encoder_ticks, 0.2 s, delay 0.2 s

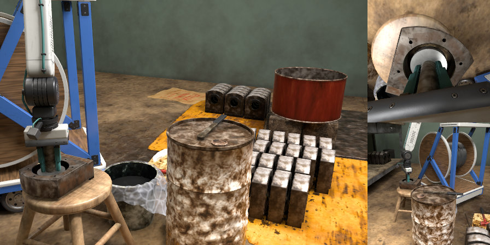R joints 102 92 68 0 19 0, 112 -629 347, 0 0 -100, -98 20 0, 30. Camera 68 -1653 807, 39 86 -32, 91 -41 2
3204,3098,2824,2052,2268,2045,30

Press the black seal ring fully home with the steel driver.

3204,3121,2798,2052,2272,2045,20
